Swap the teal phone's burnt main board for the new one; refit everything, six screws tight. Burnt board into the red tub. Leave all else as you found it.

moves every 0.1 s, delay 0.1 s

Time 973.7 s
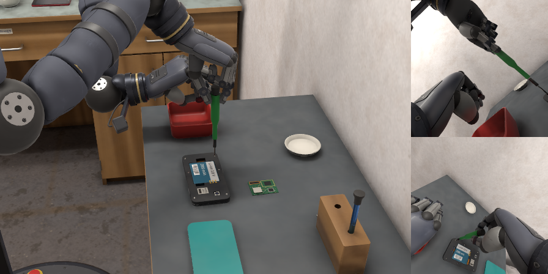C534 R507618458505599488599497512002t520535624i518559625m506545563r490543556l478542550e441586392 L508632487585549518449586507000t521456580i518452625m506457574r490460567l478461560e441593551

R500505498499487501500
R499505499499488501500
R500506499500492501500t498520492
hold
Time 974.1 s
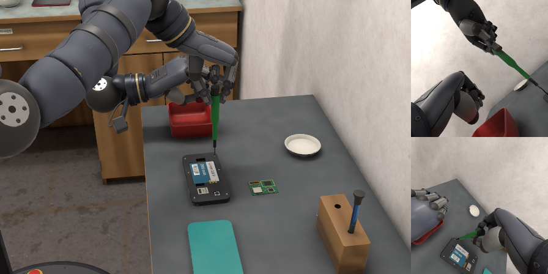C534 R508618458507599489595497530002t519535624i518559625m506545563r490543556l478542550e441584386 L508632487585549518449586507000t521456580i518452625m506457574r490460567l478461560e441593551

hold
hold
R499505498
hold
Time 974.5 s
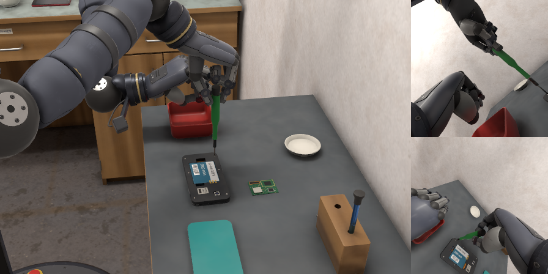C534 R508618458507599489595497530002t517535624i518559625m506545563r490543556l478542550e441584386 L508632487585549518449586507000t521456580i518452625m506457574r490460567l478461560e441593551

hold
R499503499
R499501499
R500498499
R500496499499502500500t502521492
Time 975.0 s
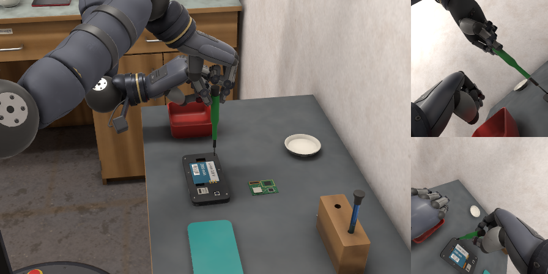C534 R507618457506599489595497530002t516535624i518559625m506545563r490543556l478542550e441584386 L508632487585549518449586507000t521456580i518452625m506457574r490460567l478461560e441593551

R500496501500511499500
R499498503501522499500
R499500502500535499500e500514537
R500500501499544500500
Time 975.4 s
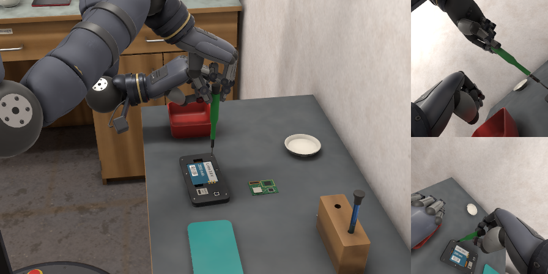C534 R507617457504599489600497508002t515535624i519559625m506545563r490543556l478542550e441588395 L508632486585549518449586507000t521456580i518452625m506457574r490460567l478461560e441593551

R500499501500540500500t504521492i501478490
R500499501500530500500
R500500500499517500500
Rt506521492i496478489
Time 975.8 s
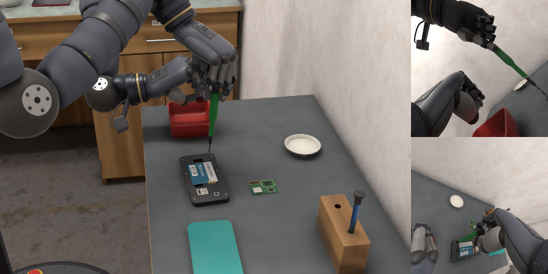C534 R507617458498599488592497460001t515535624i524558625m506545563r490543556l478542550e441591408 L508632487585549518449586507000t521456580i518452625m506457574r490460567l478461560e441593551

Rt509521492i495478489
hold
Rt510521492i500479490
Rt505522492i502480492
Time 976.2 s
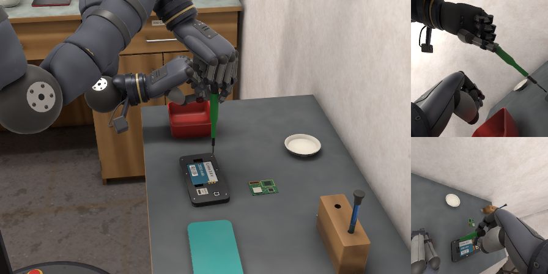C534 R507617458498599487589497455003t517534624i517558625m506545563r490543556l478542550e442591410 L508632486585549518449586507000t521456580i518452625m506457574r490460567l478461560e441593551

hold
Rt498522491i503482492
Rt497520492
hold
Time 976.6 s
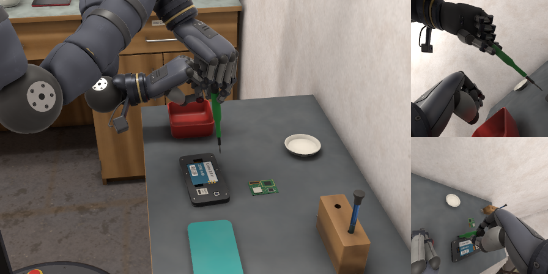C534 R507617458498599487590497456002t523535624i516559625m506545563r490543556l478542550e442591410 L508632487585549518449586507000t521456580i518452625m506457574r490460567l478461560e441593551

Rt497518493i504481492
hold
Rt496517494i503481493
hold
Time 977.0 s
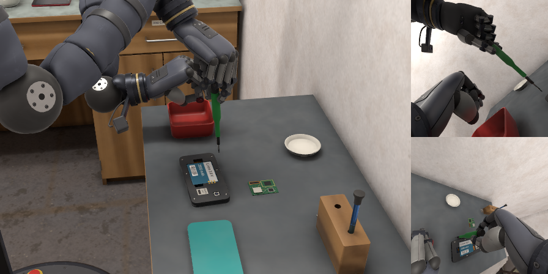C534 R507617458498599487590497456002t521535624i517559625m506545563r490543556l478542550e442591410 L508632487585549518449586507000t521456580i518452625m506457574r490460567l478461560e441593551

hold
hold
hold
hold
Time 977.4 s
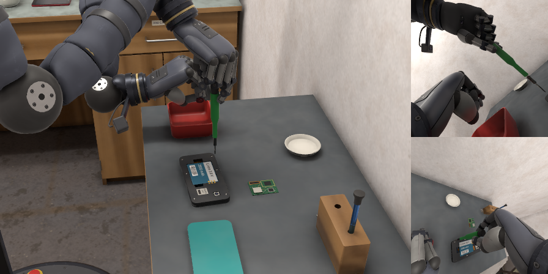C534 R507617458498599487590497456003t517534624i516559625m506545563r490543556l478542550e442591410 L508632487585549518449586507000t521456580i518452625m506457574r490460567l478461560e441593551

hold
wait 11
R497501500
R495501500499500501500
R496501500
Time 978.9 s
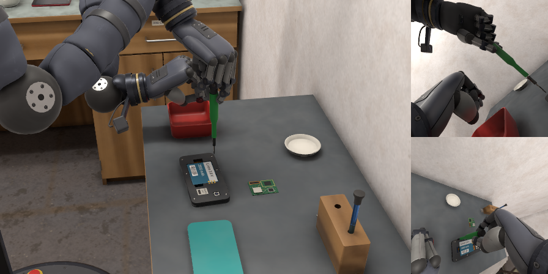C534 R506617458497599487590497456003t517534624i516559625m506545563r490543556l478542550e442591410 L508632487585549518449586507000t521456580i518452625m506457574r490460567l478461560e441593551

hold
hold
Rt499518493
hold
hold
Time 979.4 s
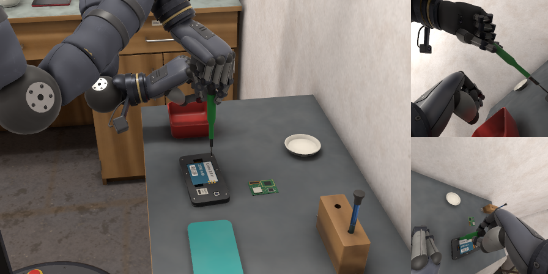C534 R506617458497599486590497456002t516534624i516559625m506545563r490543556l478542550e441591410 L508632487585549518449586507000t521456580i518452625m506457574r490460567l478461560e441593551

R500500500
R500501500
R500502500
R500502500
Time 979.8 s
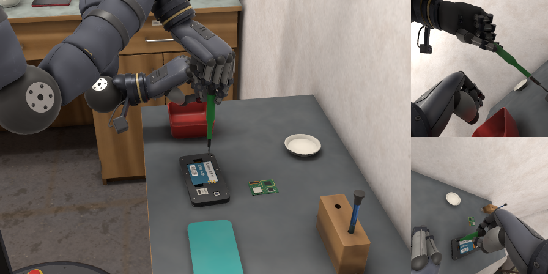C534 R506617458497599487590497456002t515534624i516559625m506545563r490543556l478542550e441591410 L508632487585549518449586507000t521456580i518452625m506457574r490460567l478461560e441593551

R500502500
hold
hold
R500499500
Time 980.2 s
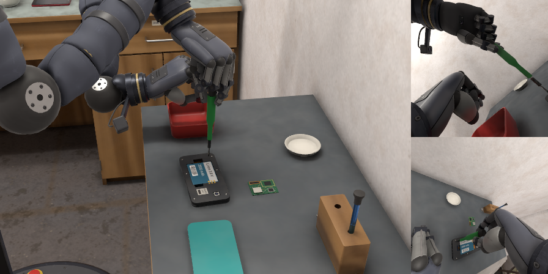C534 R506618458497599487590497456002t514535624i516559625m506545563r490543556l478542550e441591410 L508632487585549518449586507000t521456580i518452625m506457574r490460567l478461560e441593551

R500497500t503517494
R500497500
hold
hold
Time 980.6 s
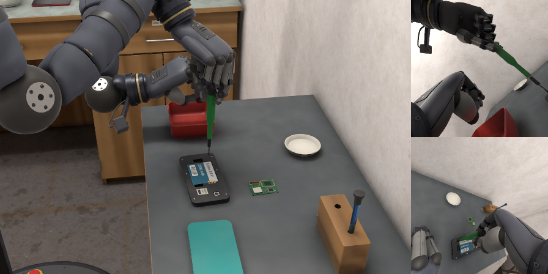C534 R506617458497599486590497456002t515534624i516559625m506545563r490543556l478542550e441591410 L508632487585549518449586507000t521456580i518452625m506457574r490460567l478461560e441593551

hold
hold
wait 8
R499500501499500498500
R499500501499500496500
